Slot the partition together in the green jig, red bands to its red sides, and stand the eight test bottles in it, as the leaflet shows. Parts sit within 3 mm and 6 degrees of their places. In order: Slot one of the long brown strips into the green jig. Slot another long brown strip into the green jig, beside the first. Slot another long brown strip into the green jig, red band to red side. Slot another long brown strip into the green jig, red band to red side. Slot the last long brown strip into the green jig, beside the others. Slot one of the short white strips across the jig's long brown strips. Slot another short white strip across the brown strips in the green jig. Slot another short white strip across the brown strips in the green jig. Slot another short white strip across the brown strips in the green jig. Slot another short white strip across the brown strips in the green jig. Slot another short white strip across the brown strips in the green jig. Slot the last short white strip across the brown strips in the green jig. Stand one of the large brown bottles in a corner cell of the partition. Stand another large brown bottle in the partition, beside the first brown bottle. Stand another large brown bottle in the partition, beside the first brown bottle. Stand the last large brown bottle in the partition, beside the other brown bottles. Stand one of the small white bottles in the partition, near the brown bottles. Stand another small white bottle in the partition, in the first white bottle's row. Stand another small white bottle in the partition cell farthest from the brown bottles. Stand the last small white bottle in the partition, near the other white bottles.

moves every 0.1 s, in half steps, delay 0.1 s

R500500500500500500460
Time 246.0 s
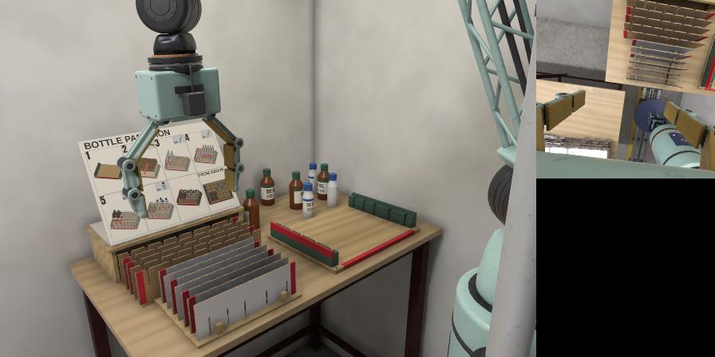C518 R460569435500600500578500562176e555416423

R499496504500504500460
R498492512500508500460
R497496522500514500460
R494504530500520500460
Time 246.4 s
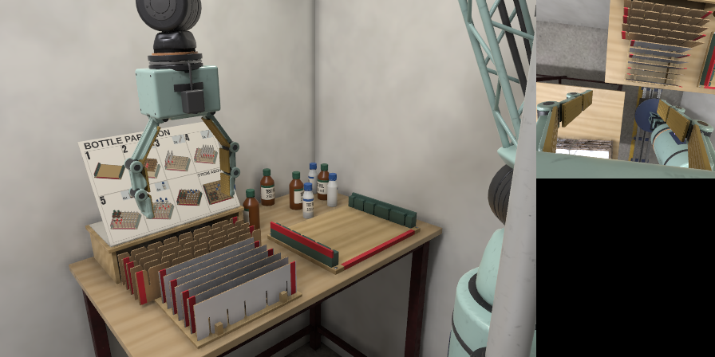C518 R460568436500600500581500559145e556416423

R494514538500524500460
R494522542500528500460
R492528548500532500460
R491532552502534501460
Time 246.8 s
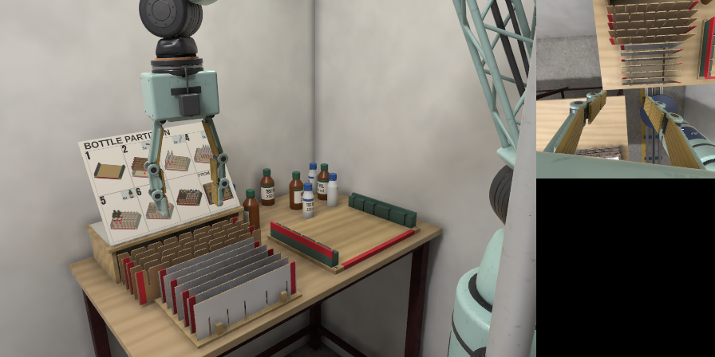C518 R459572444500600499590500543087e553417427

R492536554502536501460
R492538556502538501460
R492538556502538501462
R492538556502536501500
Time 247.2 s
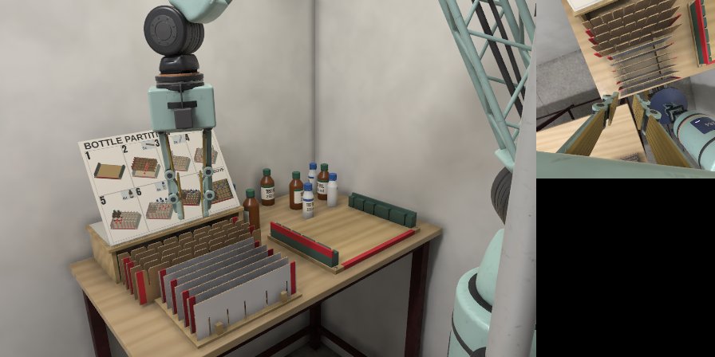C518 R457579456500600499599500517029e546420433

R492538556504536501500
R490540556504536501500
R492540554504538501500
R492538556504538501500
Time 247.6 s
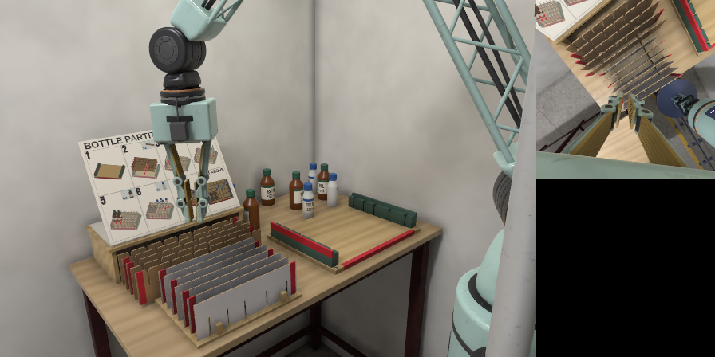C518 R455588468500600499600499490013e540424439

R492538556502536501500
R490538556502536501500
R492540556502536501500
R492538556504538501500
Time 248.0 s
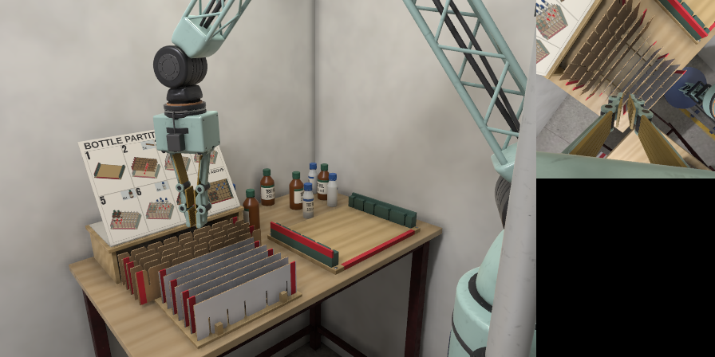C518 R453596479501600499593499463013e533429447

R492540556504538501500
R490542554504536501500
R492544556502536501500
R490546556502536501500
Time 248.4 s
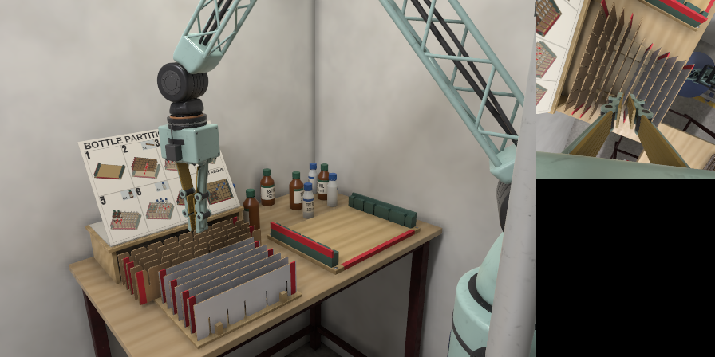C518 R452605491501600499580499440013e527435455

R491550552504534501500
R494556544504530501500
R496550530503520503500
R497540514
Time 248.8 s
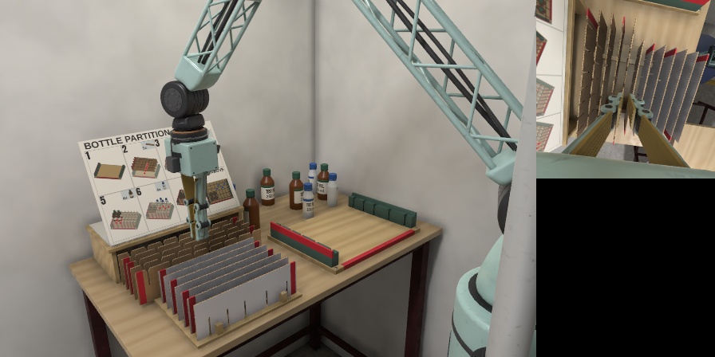C518 R450615501501600499563499422013e520443464

R500524500
R501510498504500501500
hold
hold
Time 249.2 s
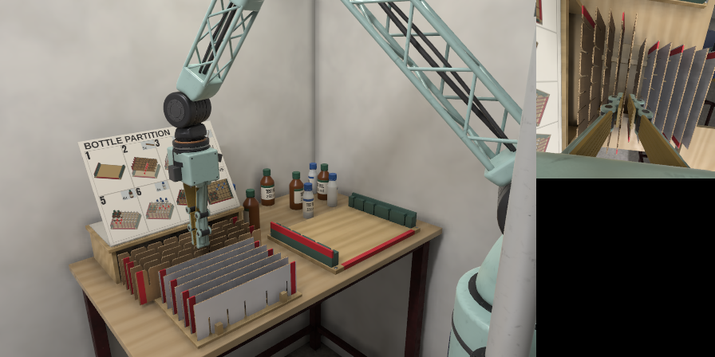C518 R450620502500600500561500421013e518446466

R498500499500500500500
hold
hold
R500508500
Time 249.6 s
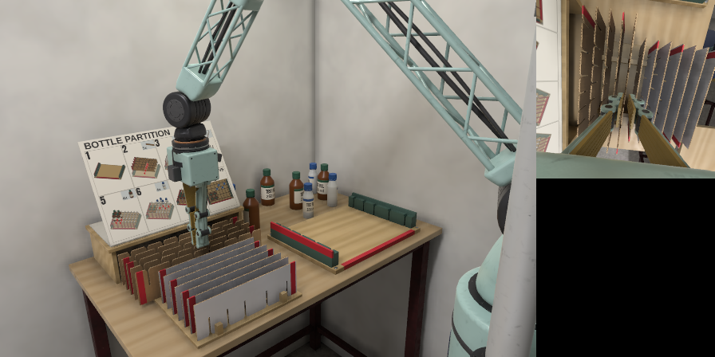C518 R450620502500600500561500421013e518446466

R499522504
R499532504
R499532502
R500528500
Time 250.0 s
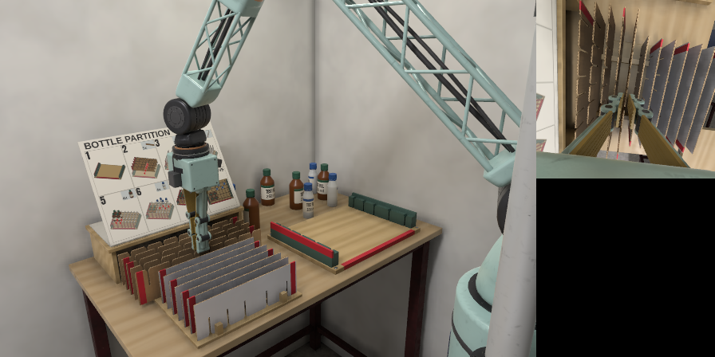C518 R450625503500600500561500421013e515448467

R500526500
R500518500
hold
R500500500
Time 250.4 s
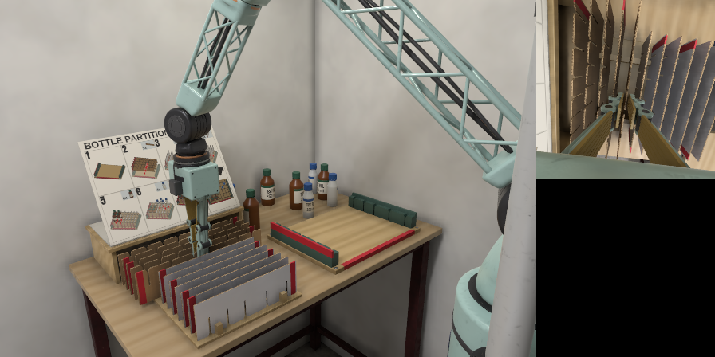C518 R450629503500600500561500421013e513451469

R500500500500500500487
hold
R500500500
hold
hold
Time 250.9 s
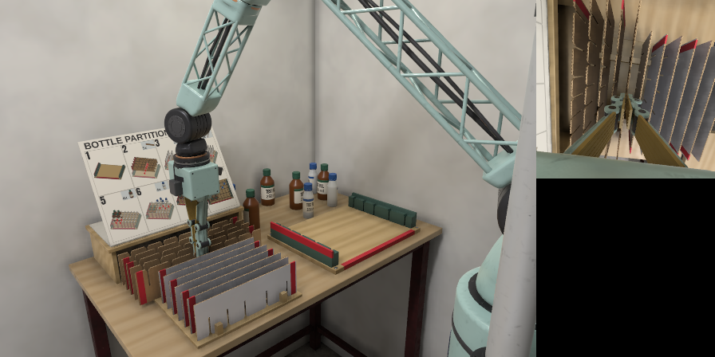C518 R450629503500600500561500421002e513451469

hold
hold
hold
R500488500
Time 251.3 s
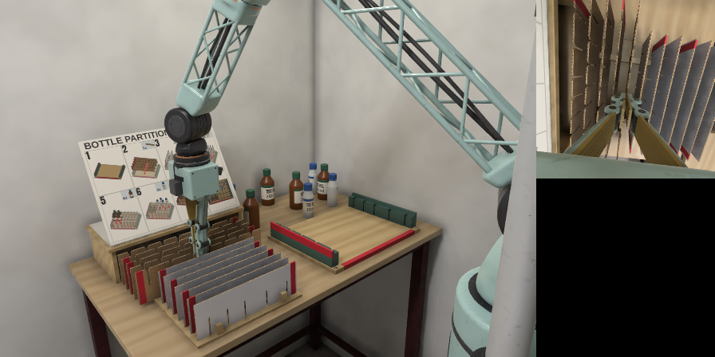C518 R450629503500600500561500421001e513451469

R500474500
R500466500
R500466500
R500458500
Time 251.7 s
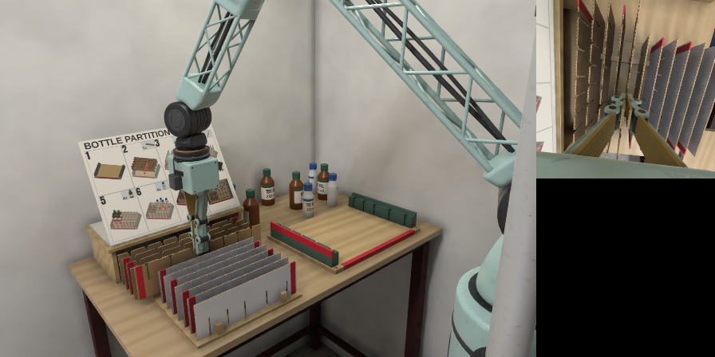C518 R450625503500600500561500421001e515448468

R500444500
R498428499
R502422501
R513430504
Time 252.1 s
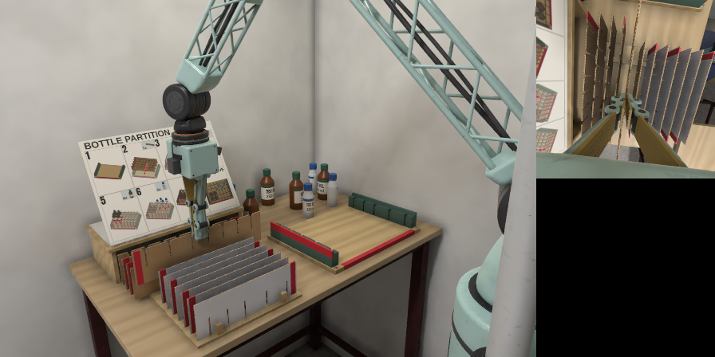C518 R450614503500600500561501421001e521443464

R530448512
R558470522
R585480530
R602488536
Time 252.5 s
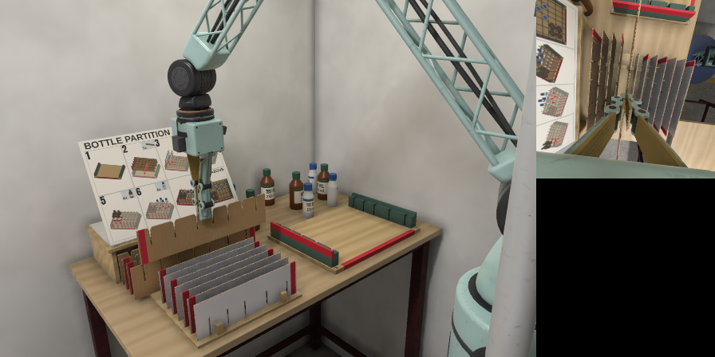C518 R456602505500600500562500421001e530436462

R606494537501500496500
R605498539
R605498539
R606498537
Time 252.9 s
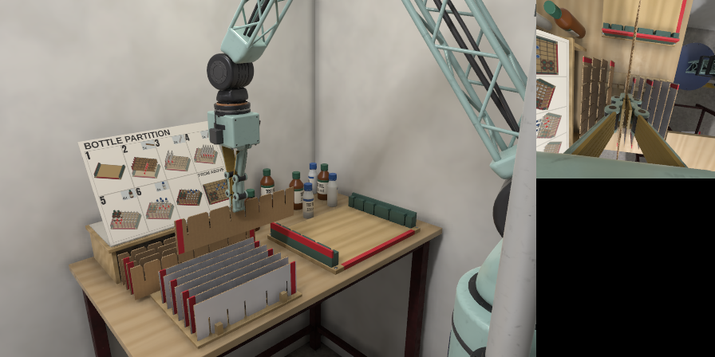C518 R478600513499600500562501421001e544429465

R606498537
R606500537502500494500
R606498537
R606498537
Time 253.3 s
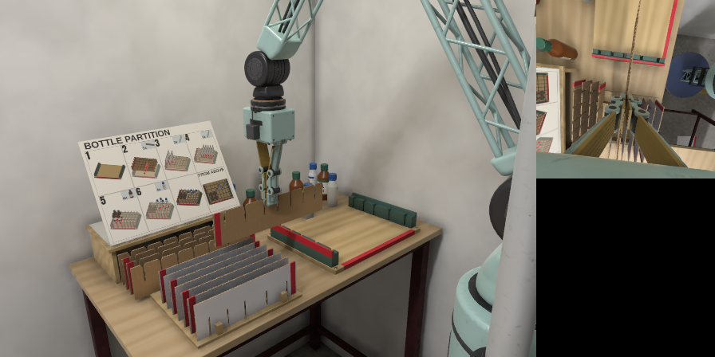C518 R500600520499600500562501421001e556425468

R606498537502500494500
R606500537
R606500537
R605498539503500492500
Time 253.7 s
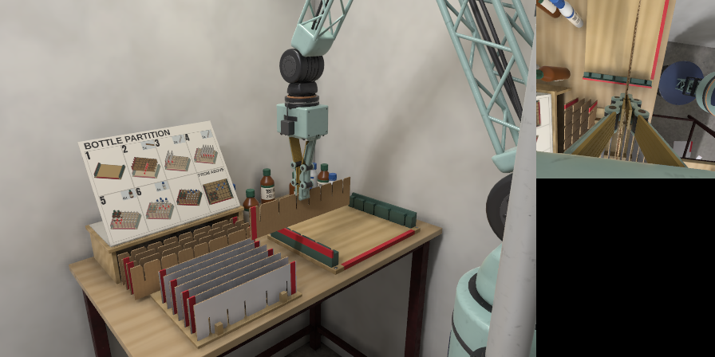C518 R522600528499600500562501421001e568422471

R606498537
R606498537
R607500538504498495500
R607502540
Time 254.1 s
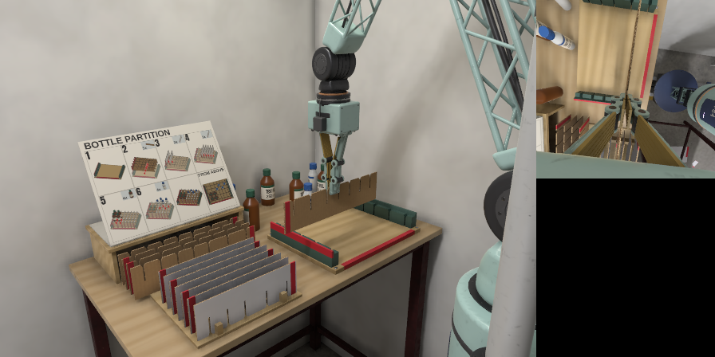C518 R544599536500600501562500422001e579420474

R603504539
R592514533
R575524527503500492500
R545540517
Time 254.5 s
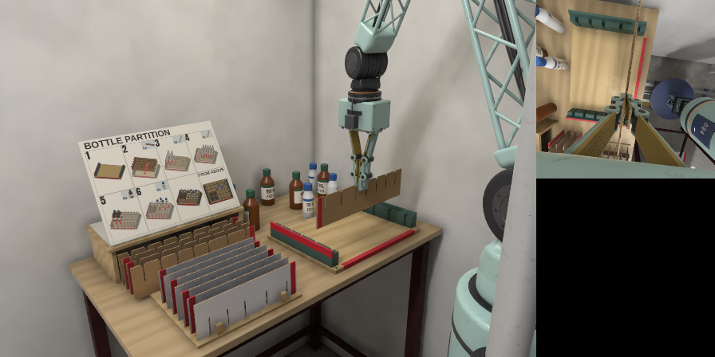C518 R565600543500600501563501422001e589420478

R519550506
R501548503
R497536501
R498520499
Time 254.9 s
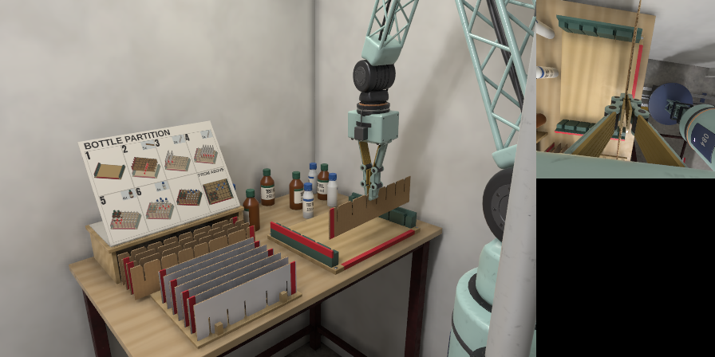C518 R571609545503600502563500422001e588423486

R500508500
hold
hold
R501510498
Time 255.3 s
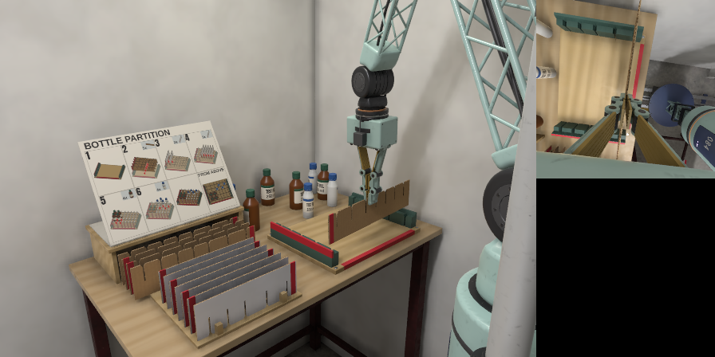C518 R571612545503600503563500422001e587425488

R501518498
R503524499
R500520500
R498520499
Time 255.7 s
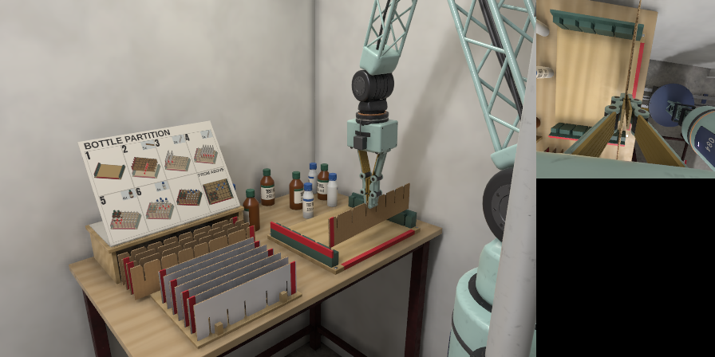C518 R571615545503600502563500422001e586426491

R495520496
R497522497
R499524497500500500500
R500528500499500502500
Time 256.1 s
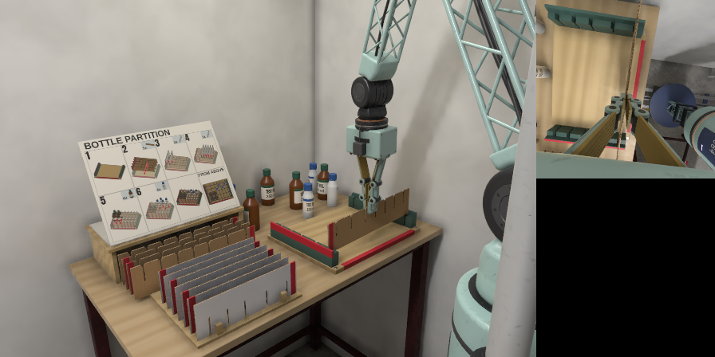C518 R571619545503600502563500422001e585428495

R502530501497500503500
R504530501496500505500
R504526501497500503500
R502518501
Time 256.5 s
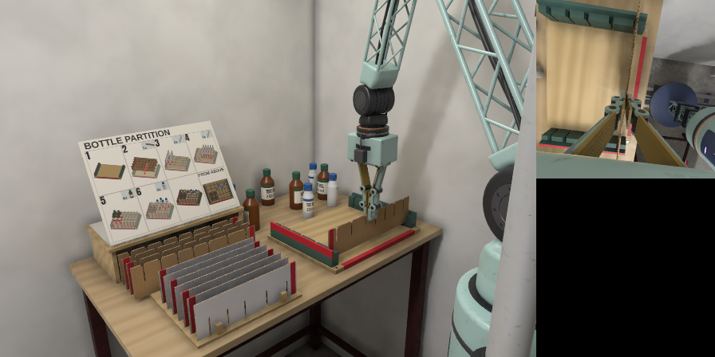C518 R571625545501600501562500422001e584432501

R500512500499500502500
R500506500
hold
hold
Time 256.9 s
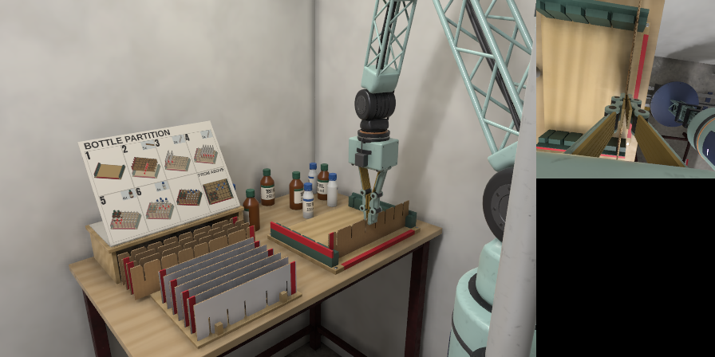C518 R572628545500600500562500422001e584434503

R500500500500500500500
hold
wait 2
R500500500500500500510
R500500500500500500506
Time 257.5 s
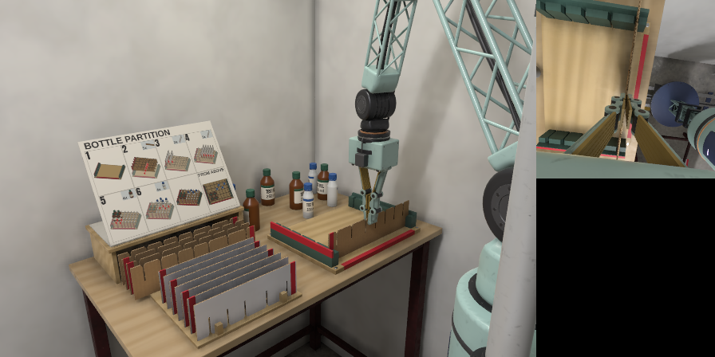C518 R572628545500600500562500422001e585434503

hold
hold
hold
hold
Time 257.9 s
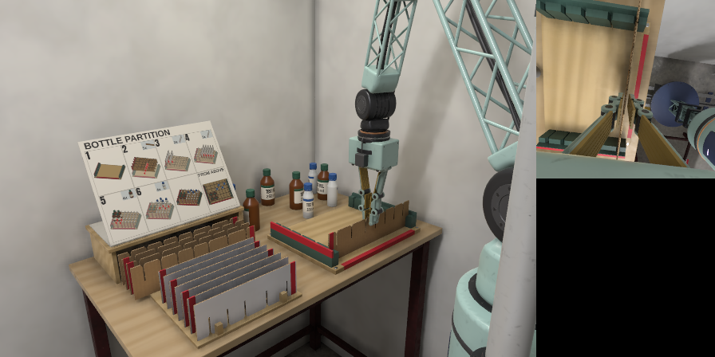C518 R572628545500600500562500422012e585434503

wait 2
R500482500
R500462500
R492448497
R477452494
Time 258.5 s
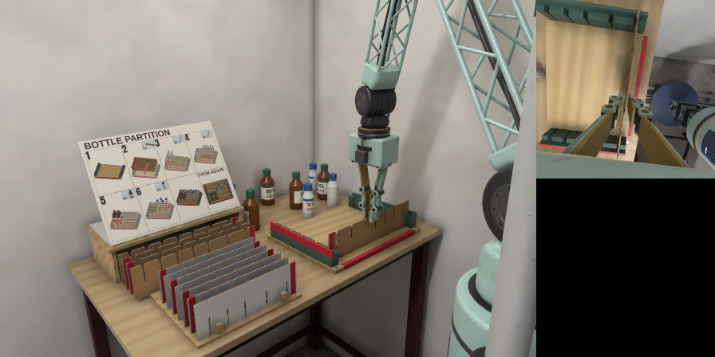C518 R572624545500600501562500422012e586431500

R446464486
R415476478
R396488471
R393494468497500501500
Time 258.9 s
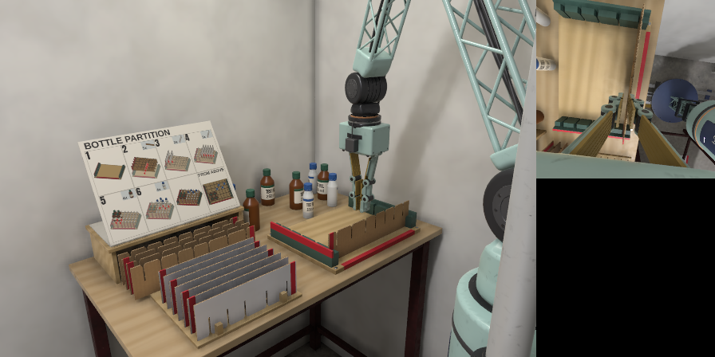C518 R561616542501600501562500422012e582427491

R391498468
R388500469
R386500468
R388498469
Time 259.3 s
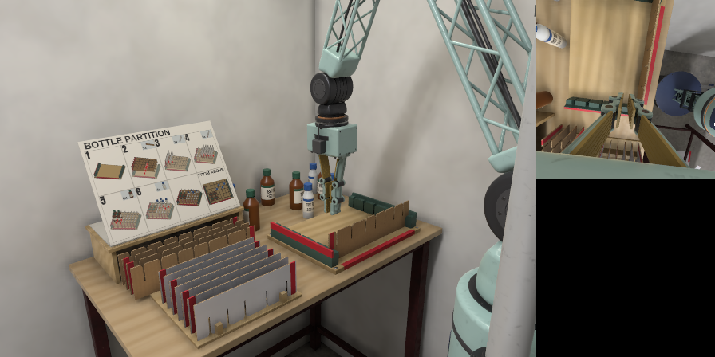C518 R538615536502600501562499422012e568428486

R389498467
R389500467
R389500467
R388500469
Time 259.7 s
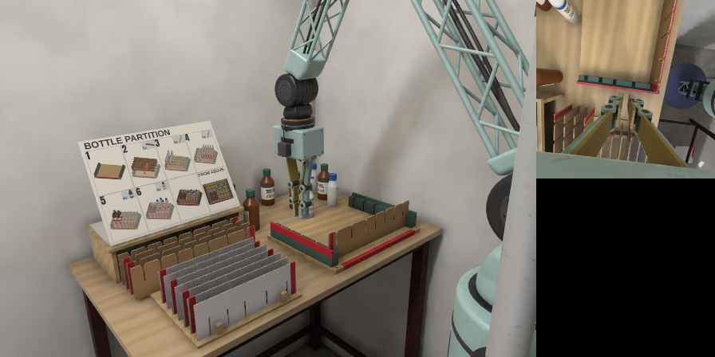C518 R515614530502600501562499422012e555430481

R388498469498502506500
R388500469
R390500470
R388500469
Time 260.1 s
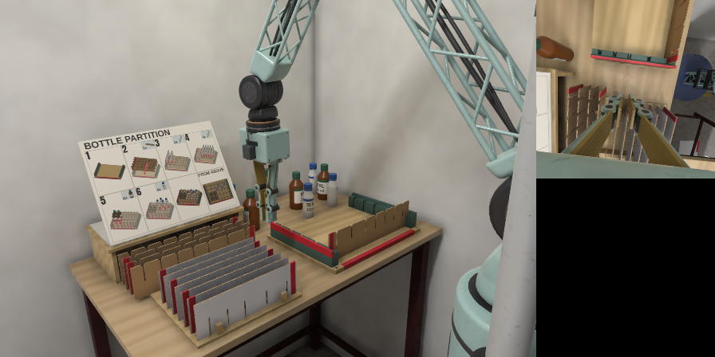C518 R492614523502600501561499421012e543434477

R389498467
R388500469
R388504469
R392510470499500504500
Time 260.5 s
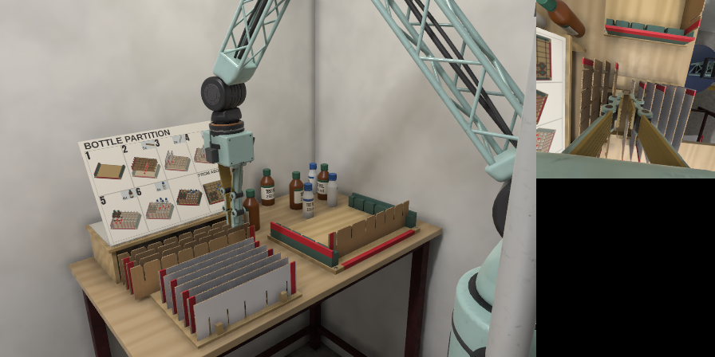C518 R469613517502600500561499421012e531439472

R408518473
R430528481
R461534491
R486534497
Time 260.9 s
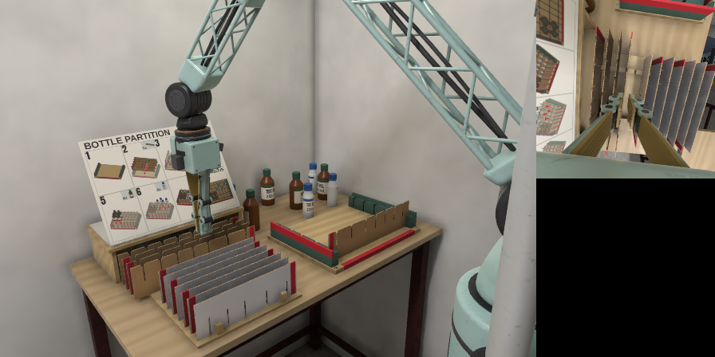C518 R450616511502600500561499421012e519447470

R500522500
hold
R500502500
hold
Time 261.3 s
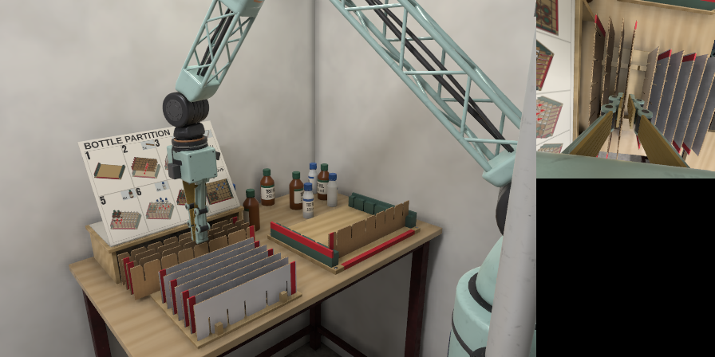C518 R448621511501600500561500421012e516449471

hold
hold
R500512500
R500524500
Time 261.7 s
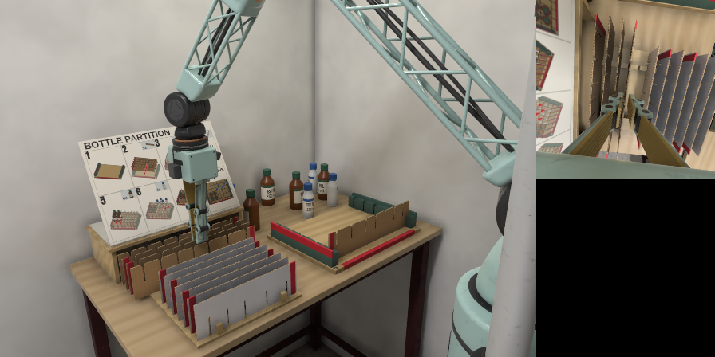C518 R448621511500600500561500421012e516449471

R500530500
R500528500
R500524500
R500522500
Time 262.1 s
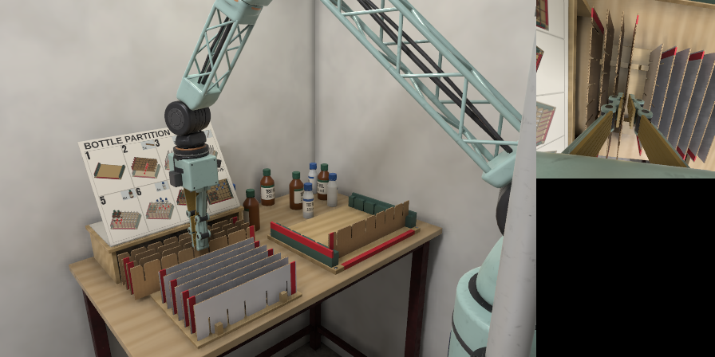C518 R448627511500600500561500421012e514452473

hold
hold
hold
R500500500500500500488
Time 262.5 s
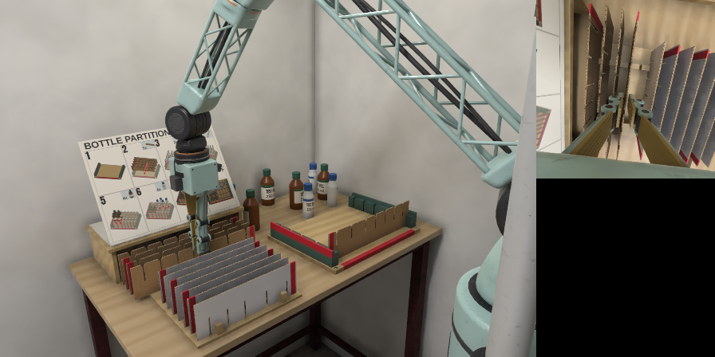C518 R448629511500600500561500421012e512453474

hold
hold
hold
hold
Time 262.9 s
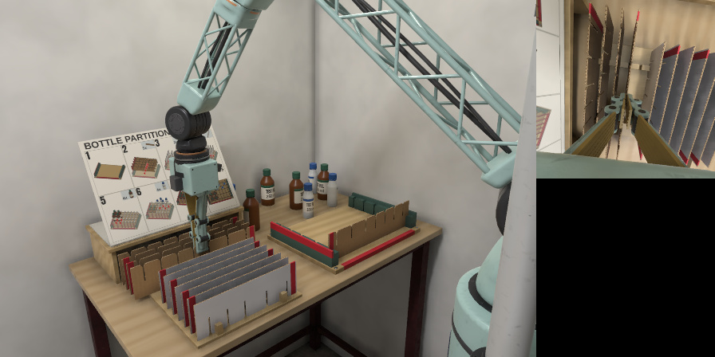C518 R448629511500600500561500421001e512453474

hold
R500488500
R500474500
R500466500
R500466500
R500454500
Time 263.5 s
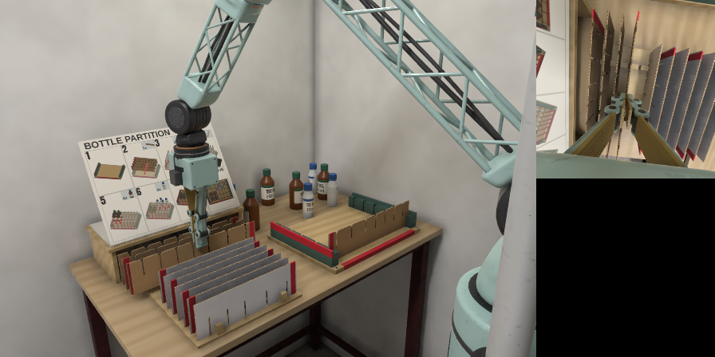C518 R448625511500600500561500421001e515451472

R500438500
R500424500
R502420501498498499500
R516430508499486497500
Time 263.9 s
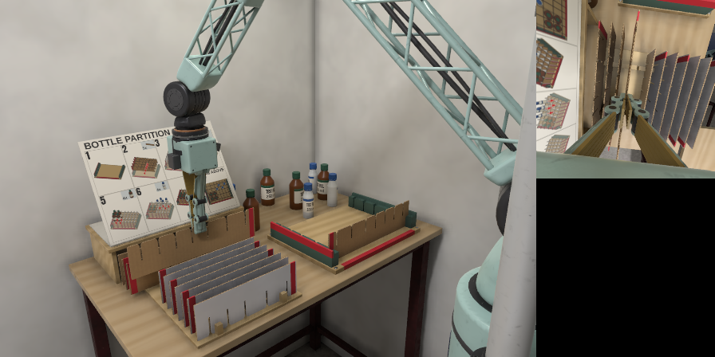C518 R448613511499600500561501421001e521444469

R535446516501472498500
R557464525501456498500
R572472530501444498500
R580482533499438497500
